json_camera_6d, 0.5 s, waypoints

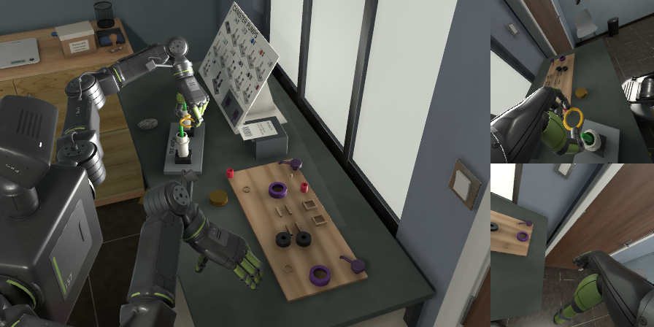R -35 217 1132, 0 76 65, 99 10 -11, 96, tips 15 -12 123, 21 106 124, 4 106 125, -13 107 122, -28 104 102. L -173 -120 1685, -15 83 54, -67 -48 56, 24, tips 17 -20 107, 16 -73 108, 6 -45 63, -10 -42 56, -22 -41 51. Base. Camera 1183, 0 -76 -65
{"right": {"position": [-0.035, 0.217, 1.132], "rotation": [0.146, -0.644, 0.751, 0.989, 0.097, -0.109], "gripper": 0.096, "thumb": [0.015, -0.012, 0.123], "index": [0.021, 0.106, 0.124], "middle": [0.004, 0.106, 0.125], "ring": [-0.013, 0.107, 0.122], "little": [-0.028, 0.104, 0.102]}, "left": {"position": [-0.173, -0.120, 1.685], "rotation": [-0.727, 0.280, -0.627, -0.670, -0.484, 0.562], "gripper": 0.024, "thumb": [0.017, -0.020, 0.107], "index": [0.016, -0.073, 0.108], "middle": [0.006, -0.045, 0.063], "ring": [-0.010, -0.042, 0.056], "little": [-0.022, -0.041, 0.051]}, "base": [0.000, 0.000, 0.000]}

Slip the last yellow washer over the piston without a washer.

{"right": {"position": [-0.035, 0.216, 1.132], "rotation": [0.146, -0.645, 0.750, 0.989, 0.097, -0.110], "gripper": 0.096, "thumb": [0.015, -0.012, 0.123], "index": [0.021, 0.106, 0.124], "middle": [0.004, 0.106, 0.125], "ring": [-0.013, 0.107, 0.122], "little": [-0.028, 0.104, 0.102]}, "left": {"position": [-0.195, -0.109, 1.725], "rotation": [-0.723, 0.264, -0.638, -0.671, -0.488, 0.559], "gripper": 0.009, "thumb": [0.018, -0.029, 0.104], "index": [0.018, -0.064, 0.105], "middle": [0.006, -0.045, 0.063], "ring": [-0.010, -0.042, 0.056], "little": [-0.021, -0.041, 0.051]}, "base": [0.000, 0.000, 0.000]}
